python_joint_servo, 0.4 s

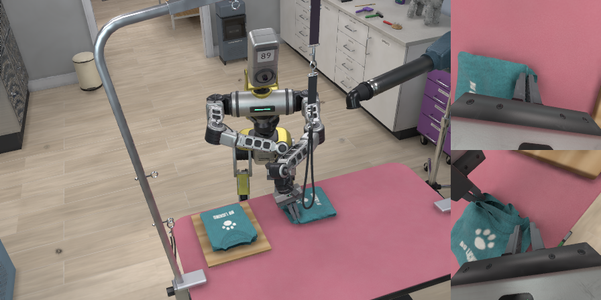R joints 96 0 -105 90 -122 80 122, 505 61 919, 61 -5 -79, -36 -91 -22, 18. L joints 91 2 -95 41 72 -88 -127, 635 115 933, 24 31 -92, 26 -93 -24, 4. Torso joints 375. Base. Camera 1960 -12 2189, -82 -8 -57, -4 100 -8
right.servo_j([1.676, 0.009, -1.833, 1.566, -2.133, 1.396, 2.133])
right.gripper.move(0.018)
left.servo_j([1.594, 0.041, -1.654, 0.713, 1.253, -1.541, -2.222])
left.gripper.move(0.004)
torso.move(0.375)
base.move(0.000, 0.000, 0.000)

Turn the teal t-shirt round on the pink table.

right.servo_j([1.652, 0.051, -1.833, 1.617, -2.217, 1.331, 2.213])
right.gripper.move(0.010)
left.servo_j([1.592, 0.039, -1.654, 0.705, 1.253, -1.539, -2.227])
left.gripper.move(0.000)
